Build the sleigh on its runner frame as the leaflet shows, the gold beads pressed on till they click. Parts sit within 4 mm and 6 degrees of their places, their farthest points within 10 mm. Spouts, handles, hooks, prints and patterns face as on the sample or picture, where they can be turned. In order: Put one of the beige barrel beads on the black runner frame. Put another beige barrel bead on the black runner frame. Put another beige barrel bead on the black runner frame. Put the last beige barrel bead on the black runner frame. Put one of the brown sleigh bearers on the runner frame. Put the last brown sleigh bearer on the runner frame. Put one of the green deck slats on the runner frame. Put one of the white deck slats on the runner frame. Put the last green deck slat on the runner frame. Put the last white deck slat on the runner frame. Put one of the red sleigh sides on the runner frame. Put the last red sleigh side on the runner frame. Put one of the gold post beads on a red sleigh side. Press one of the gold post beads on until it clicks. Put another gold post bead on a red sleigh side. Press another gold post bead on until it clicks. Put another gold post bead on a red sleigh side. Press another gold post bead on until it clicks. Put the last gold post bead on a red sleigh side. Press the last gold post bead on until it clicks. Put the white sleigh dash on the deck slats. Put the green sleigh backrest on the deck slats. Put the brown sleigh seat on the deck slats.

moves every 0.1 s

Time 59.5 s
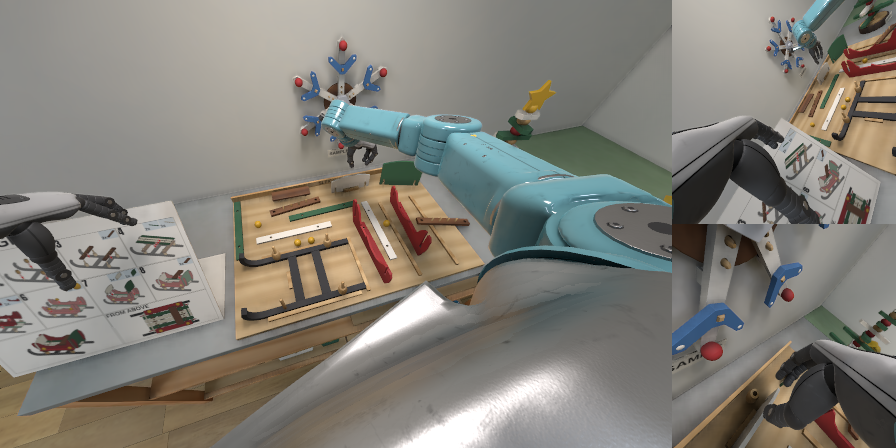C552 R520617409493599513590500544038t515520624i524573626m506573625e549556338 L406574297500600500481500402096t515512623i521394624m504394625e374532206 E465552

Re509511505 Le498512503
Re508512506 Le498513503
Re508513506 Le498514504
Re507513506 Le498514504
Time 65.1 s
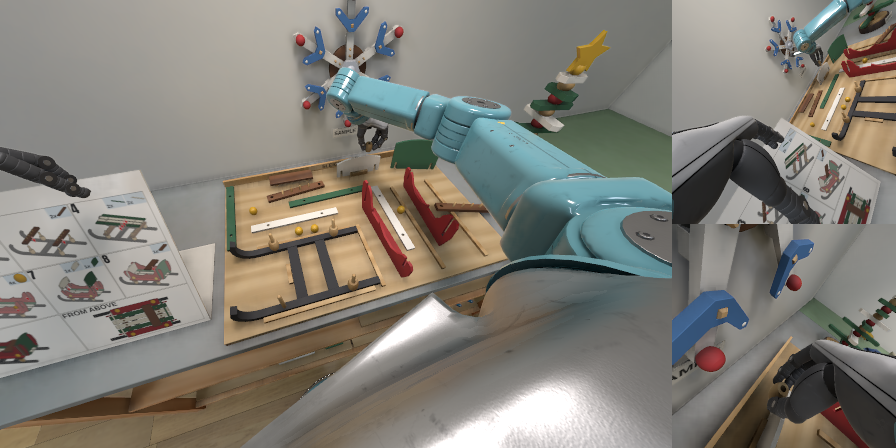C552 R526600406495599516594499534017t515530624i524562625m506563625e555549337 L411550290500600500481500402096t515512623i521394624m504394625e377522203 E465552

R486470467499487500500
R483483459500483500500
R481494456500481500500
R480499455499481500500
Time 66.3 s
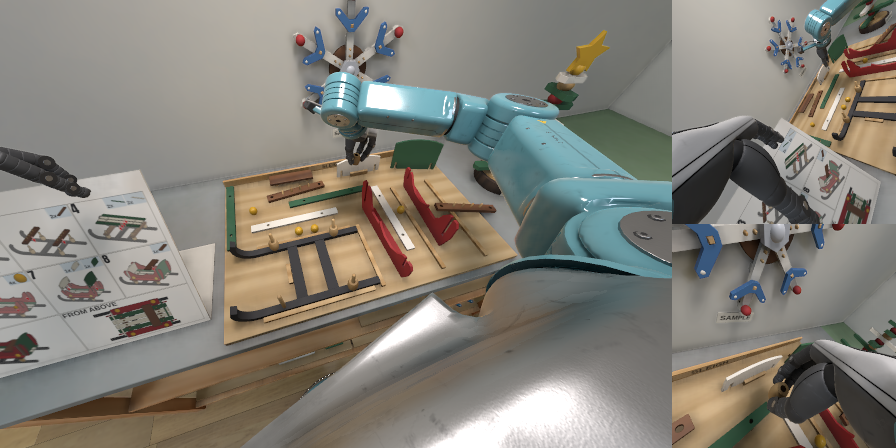C552 R514591378489599511574500568017t515530624i524562625m506563625e570547335 L411550290500600500481500402096t515512623i521394624m504394625e377522203 E465552

Re499494498 Le501496498
Re499492497 L500500500e501493497
R500501499e499492496 Le502492497
Re499490496 Le502490497
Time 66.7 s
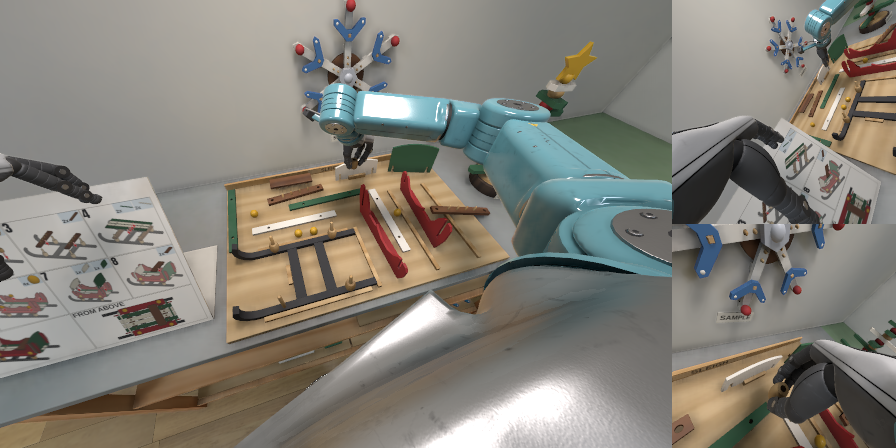C552 R513597380489599511574500568017t515530624i524562625m506563625e569550336 L409556292500600500481500402096t515512623i521394624m504394625e376526204 E465552

Re498488496 L500502500e502489496
Re498488495 Le502488496
Re498487495 Le502487496
Re498487495 Le502487497
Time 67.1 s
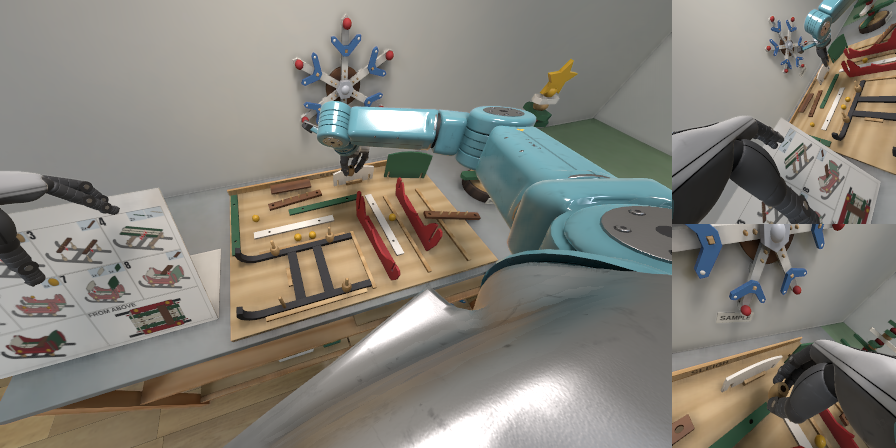C552 R511604382489599511574500568017t515530624i524562625m506563625e566552336 L408563294500600500481500402096t515512623i521394624m504394625e375528204 E465552

Rt502507498m500496498e497487495 L500500500e502488497
Re497487495 L500500500e502487497
Re497487495 Le502487498
Re496487495 Le502487498
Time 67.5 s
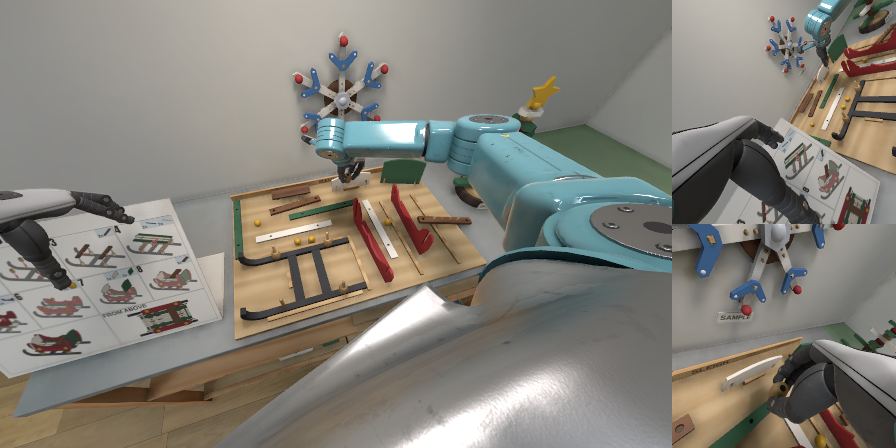C552 R509614385490599511574500568017t516531624i524562625m506562625e563556337 L406573296500600500481500402096t515512623i521394624m504394625e375532206 E465552

R500500500e497488496 L500500500e502488498
Re497490497 Le502490499
Re498493497 L500500500e501492499
R500499500e499494498 L500499500e501494499
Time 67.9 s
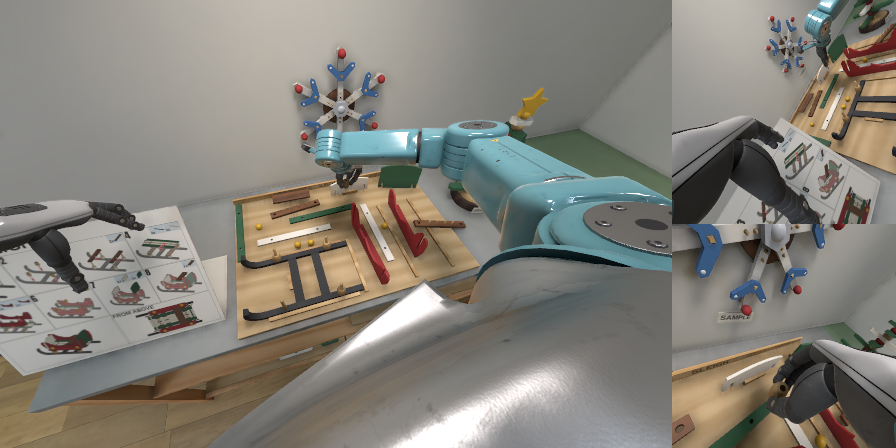C552 R508621386489599511574500568017t516531624i524562625m506562625e561558336 L405580298500600500481500402096t515512623i521394624m504394625e374534206 E465552

R500499500e499496499 Le501496500
R500499500 L500499500
hold
Rt499507498m500497499
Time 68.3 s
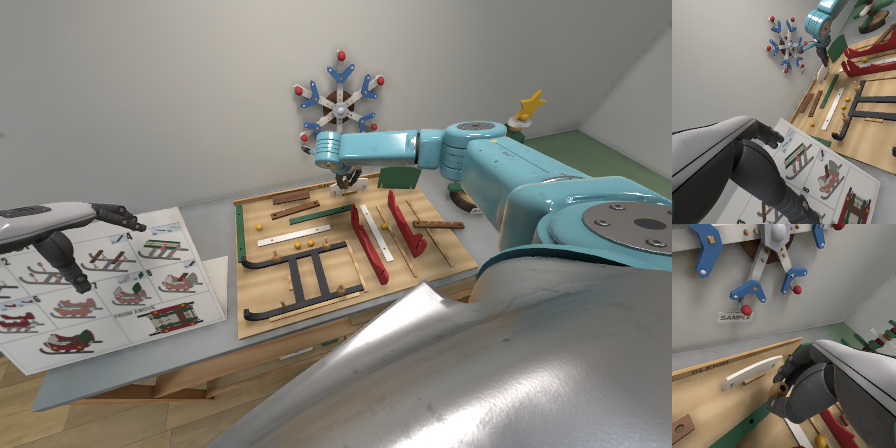C552 R508621387489599511574500568017t516531624i524562625m506562625e560558336 L405581298500600500481500402096t515512623i521394624m504394625e374534206 E465552

hold
hold
R494499487500495500500
R488499472500489500500
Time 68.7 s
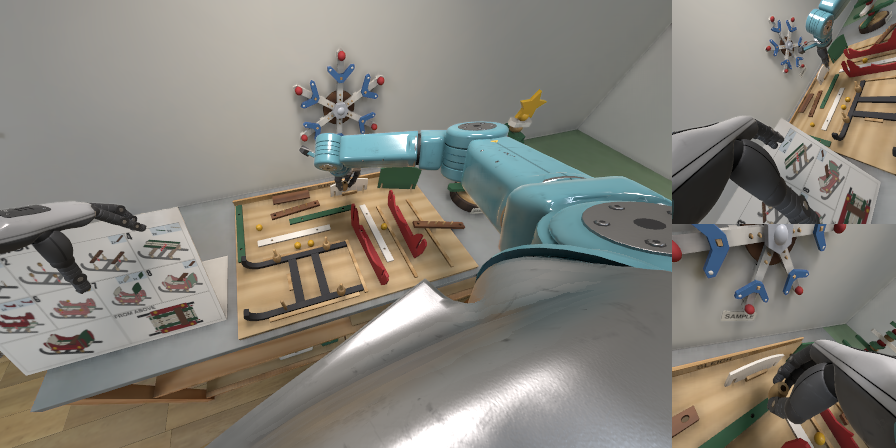C552 R506621383489599511570500571017t515531624i524562625m507563625e561558336 L405580298500600500481500402096t515512623i521394624m504394625e374534206 E465552

R484499461500484500500
R481498457500482500500
R480499454500481500500e503500499
R480499454500481500500
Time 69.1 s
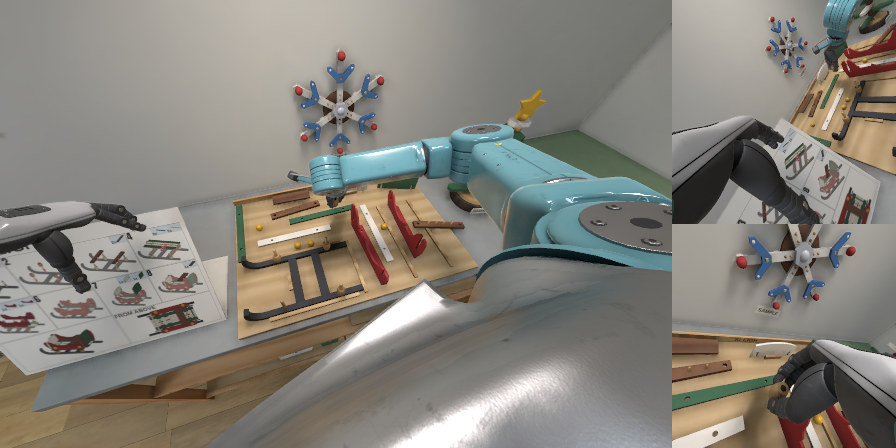C552 R498621364486599508549499587017t515531624i524562625m507563625e564559335 L405580298500600500481500402096t515512623i521394624m504394625e374534206 E465552

R479498454500481500500
R479499453499480500500
R479499454499480500500
R479499454500481500500t502506499i499498500e488504501
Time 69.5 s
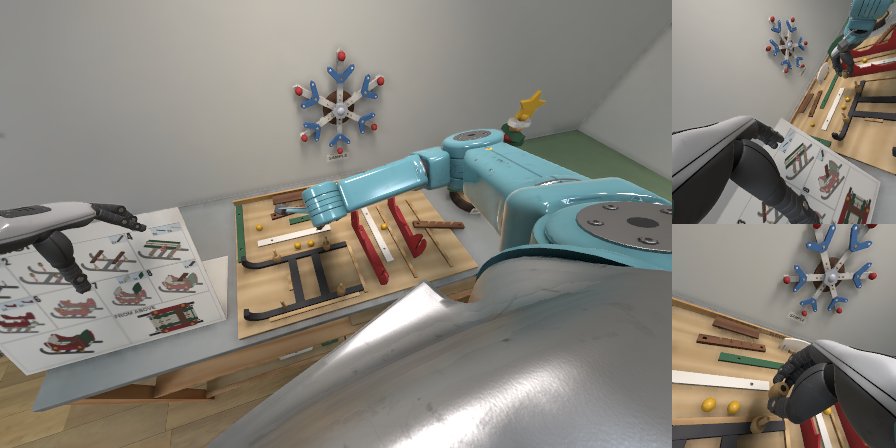C552 R489620344485599504521499598017t515531624i524562625m507563625e562561335 L405581298500600500481500402096t515512623i521394624m504394625e374534206 E465552

R480499454500481500500e484504501
R479499454499481500500e482506500
R479500454499481500500e480508499
R479501454500481500500e477509498
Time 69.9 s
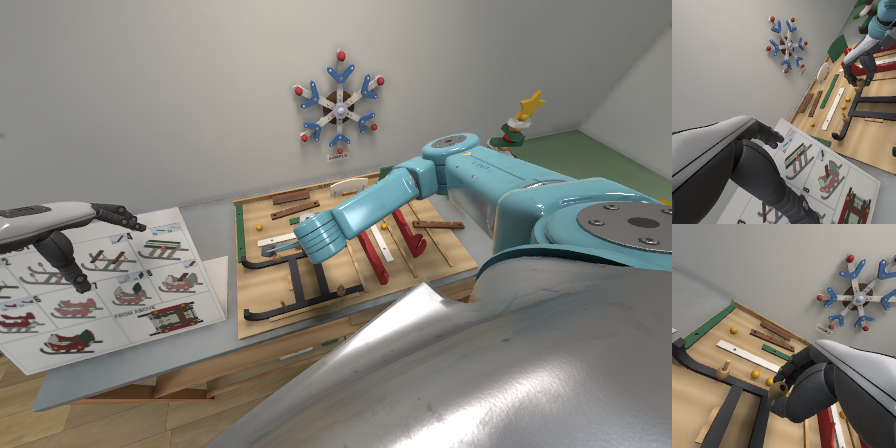C552 R480620324484599499493500600017t516531624i524563626m507563625e554564335 L405581298500600500481500402096t515512623i521394624m504394625e374534206 E465552

R479502454500481500500e475509497
R479503454499481500500e473509495
R480505455499481500500t499506498e472510493
R481508457500482500500e473511492
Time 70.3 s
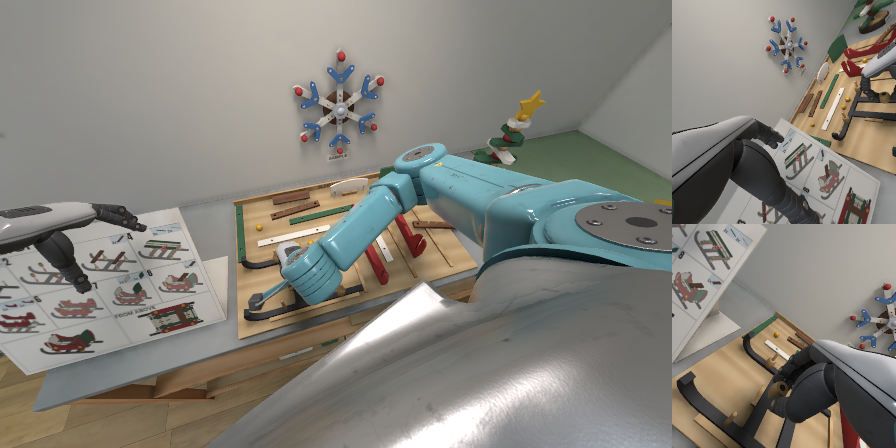C552 R471622304485599495465500594017t516531624i524563625m507563625e542568333 L405581298500600500481500402096t515512623i521394624m504394625e374534207 E465552

R485512466500486500500e479511492
R490514478500490500500e487509493
R495510489
hold
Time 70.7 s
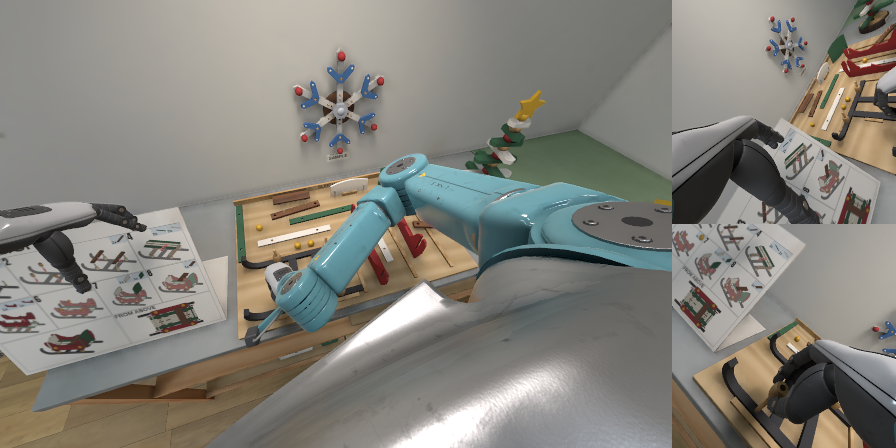C552 R467626296486599494454499589017t515531624i524563625m507563625e535572330 L405581298500600500481500402096t515512623i521394624m504394625e374534207 E465552

hold
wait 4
R500501500
R500502499500499501500
R501504499
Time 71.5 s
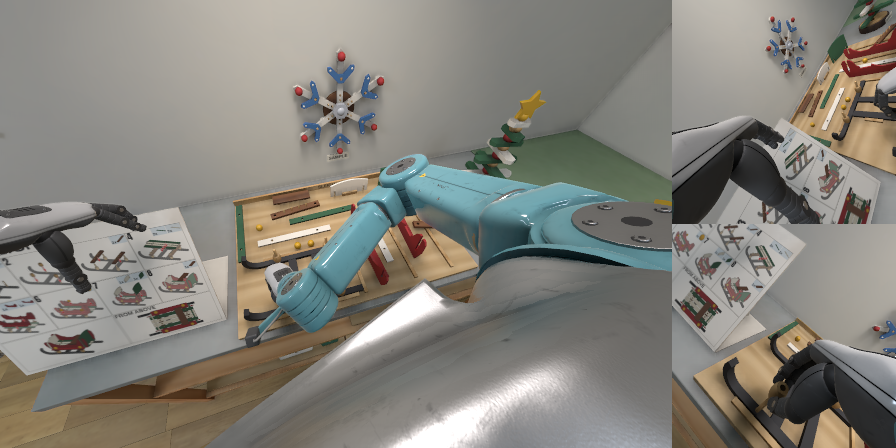C552 R467627296486599493454499589017t515531624i524563625m507563625e536572330 L405581298500600500481500402096t515512623i521394624m504394625e374534206 E465552

R501505500
R500506501
R500506500
R500506500
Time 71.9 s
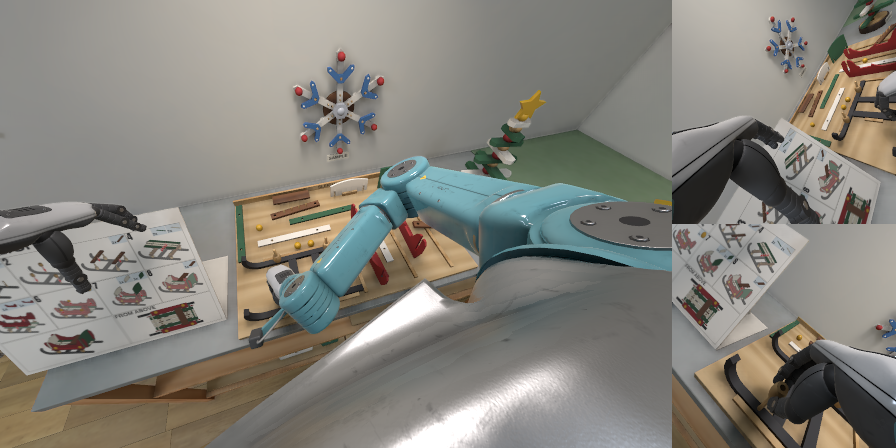C552 R468629296485599493454499589017t515531624i524563625m507563625e536573329 L405581298500600500481500402096t515512623i521394624m504394625e374534206 E465552

R500505500
R500505500
R500506500
R500506500
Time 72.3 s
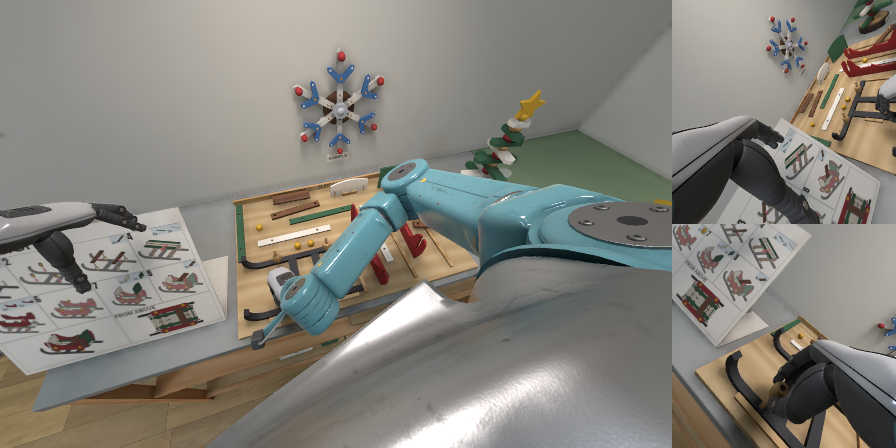C552 R468631296485599493454499589017t515531624i524563625m507563625e537575329 L405581298500600500481500402096t515512623i521394624m504394625e374534206 E465552

R500506500
R500505500
R500505500
R500506500
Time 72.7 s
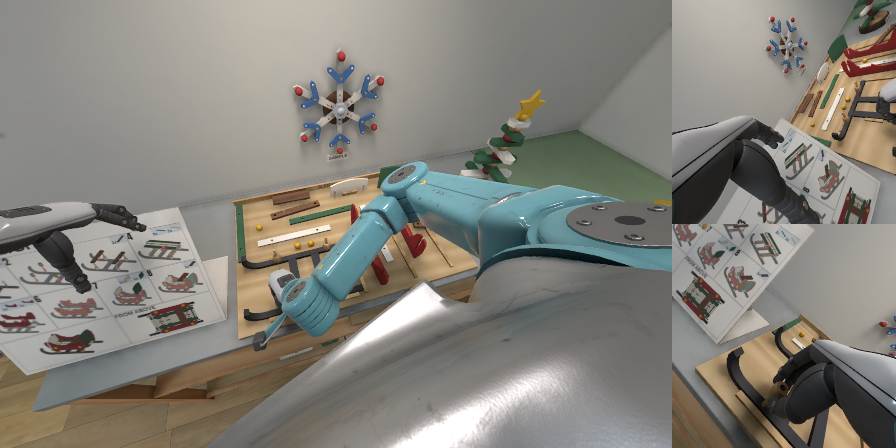C552 R468634296485599493454499589017t515531624i524563625m507563625e537576328 L405581298500600500481500402096t515512623i521394624m504394625e374534207 E465552

R500506500
R500506500e499499500
R500505500
R500505500
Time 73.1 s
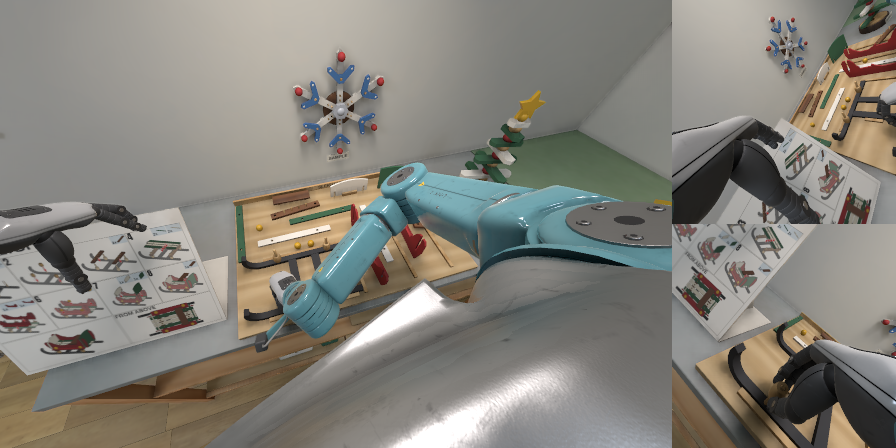C552 R468637296485599493454499589017t515531624i524563625m507563625e537576328 L405581298500600500481500402096t515512623i521394624m504394625e374534207 E465552

R500506500
R500506500
R500506500
R500505500
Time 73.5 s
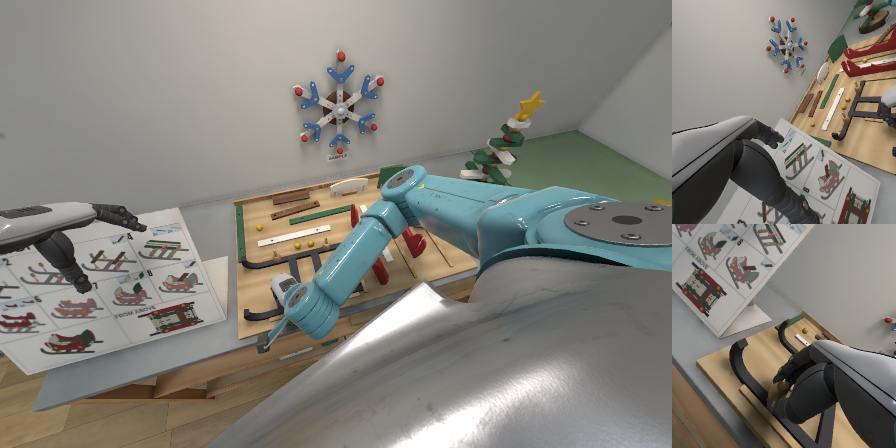C552 R468639296485599493454499589017t515531624i524563625m507563625e537577327 L405581298500600500481500402096t515512623i521394624m504394625e374534207 E465552

R500505500
R500506500
R500506500
R500506500
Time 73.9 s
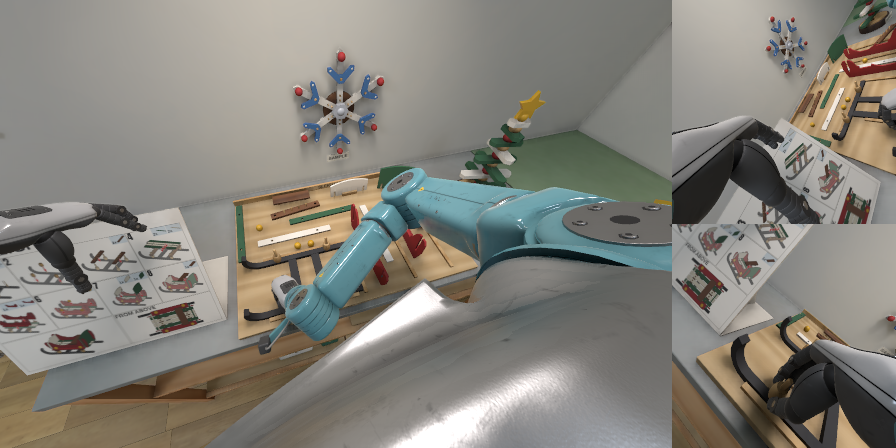C552 R468642296485599493454499589017t515531624i524563625m507563625e537578327 L405581298500600500481500402096t515512623i521394624m504394625e374534207 E465552

R500505500
R500504500
hold
hold
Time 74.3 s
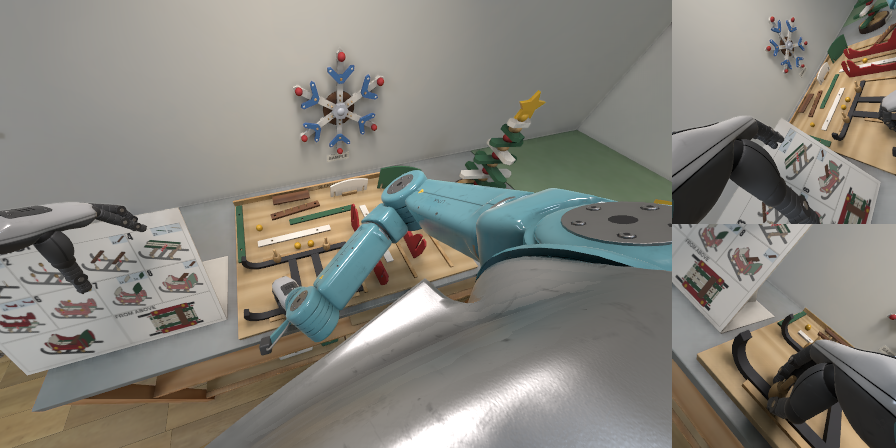C552 R468643296485599493454499589017t515531624i524563625m507563625e537579326 L405581298500600500481500402096t515512623i521394624m504394625e374534207 E465552

hold
Rt501503499i500498499m500499499
R500499500t501500500i500499500m500499500
R500498500t500499500i500501500m500501500
Rt500499500i500502500m500502500
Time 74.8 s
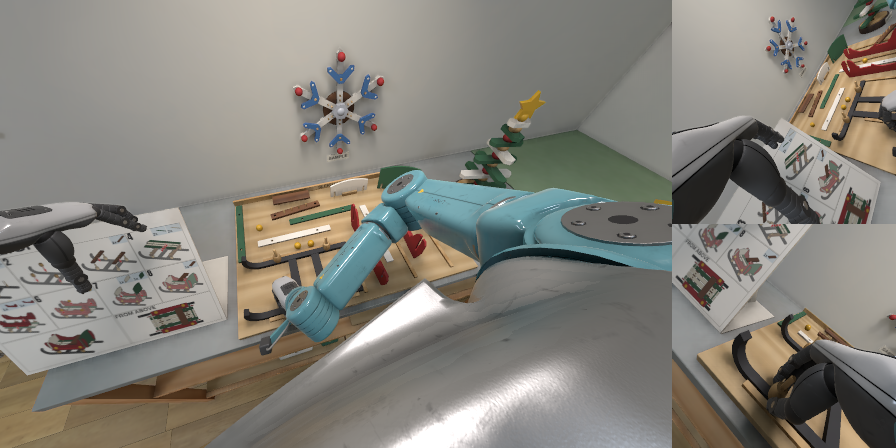C552 R468643296485599493454499589019t516529624i524563626m507563625e537579326 L405581298500600500481500402096t515512623i521394624m504394625e374534206 E465552

R500498501t500498500i500503500m500503500
R500498500t500497500i500503500m500503500
Rt500492500i500509500m500508500
hold
